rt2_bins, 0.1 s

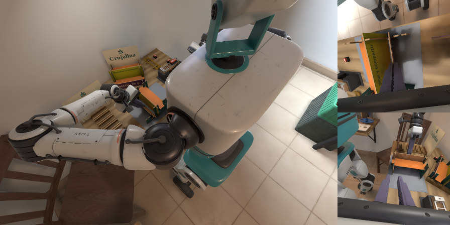R 315 -151 157, 2 82 -57, 100 -3 0, 22. L 406 98 53, -1 -42 -91, 2 91 -42, 2. Base. Camera -41 295 772, 37 -32 -87, -72 -70 -4

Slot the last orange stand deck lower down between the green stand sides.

0 128 128 128 128 128 128 211 128 128 128 128 128 126 215 128 128 128
